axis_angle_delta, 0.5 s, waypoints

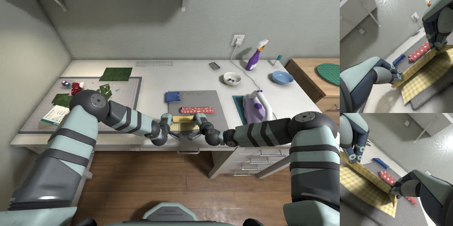R 568 -131 179, 41 22 -89, 91 0 42, 0, tips 13 36 106, 18 43 106, 3 39 106, -10 38 102. L 565 -9 179, 39 -23 -89, -92 0 -40, 0, tips 12 -36 105, 18 -44 106, 3 -41 107, -11 -38 102. Base. Head 0 52. Camera 131 -1 817, 61 0 -79, 0 -100 0

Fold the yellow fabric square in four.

right position: -0.8 0.0 -1.0; rotation: 0.08 -1.00 0.00 1.5; thumb: 0.1 1.0 -0.3; index: -0.1 -0.8 -0.3; middle: 0.1 -0.4 -0.2; ring: -0.1 0.0 0.0
left position: -0.9 0.0 -1.0; rotation: -0.30 -0.95 0.03 1.4; thumb: 0.3 -1.8 -0.6; index: -0.1 1.3 -0.5; middle: 0.1 0.6 -0.3
base: 0.0 0.0 0.0
